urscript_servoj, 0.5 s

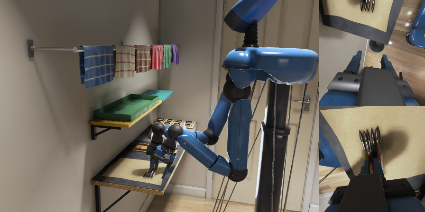R joints -32 17 92 -4 -105 -57, 487 27 791, 11 -1 -99, 99 -2 11, 16. L joints 3 -10 136 1 -104 -93, 417 230 863, 37 0 -93, -93 0 -37, 59. Torso joints 613. Base. Camera 106 1441 1468, 24 -95 -22, -97 -25 2
servoj([-0.5669, 0.3010, 1.6127, -0.0664, -1.8269, -1.0016]) # right
rq_move(212) # right
servoj([0.0532, -0.1695, 2.3705, 0.0183, -1.8178, -1.6162]) # left
rq_move(95) # left
set_torso([0.613])
set_base([0.000, 0.000, 0.0000])

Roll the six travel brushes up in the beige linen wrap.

servoj([-0.5566, 0.2469, 1.7787, -0.0926, -1.8965, -1.0281]) # right
rq_move(147) # right
servoj([0.0516, -0.1703, 2.3723, 0.0172, -1.8182, -1.6151]) # left
